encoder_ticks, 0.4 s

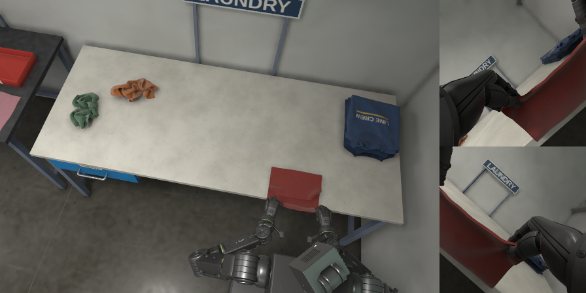R joints 1 40 -48 130 -42 -53 71, 438 -103 920, 65 11 -75, 74 13 66, 0, tips 12 32 105, 18 41 105, 2 40 106, -11 38 102, -23 40 92. L joints 1 39 -49 130 -43 -53 69, 438 95 921, 65 -11 -75, -74 13 -66, 0, tips 13 -33 106, 19 -44 106, 2 -41 106, -10 -38 102, -23 -40 92. Torso joints 765. Base. Camera -99 302 2467, 45 6 -89, 18 -98 2
2057,2506,1500,3530,1566,1446,2855,0,12,32,105,18,41,105,2,40,106,-11,38,102,-23,40,92,2060,2487,1492,3527,1560,1439,2839,0,13,-33,106,19,-44,106,2,-41,106,-10,-38,102,-23,-40,92,765,0,0,2048

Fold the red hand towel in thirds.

2101,2505,1504,3539,1665,1414,2799,0,17,63,89,16,24,97,5,30,101,-11,38,102,-23,40,92,2103,2487,1496,3534,1656,1414,2785,0,17,-70,87,15,-23,96,4,-31,100,-10,-38,102,-23,-40,92,765,0,0,2048
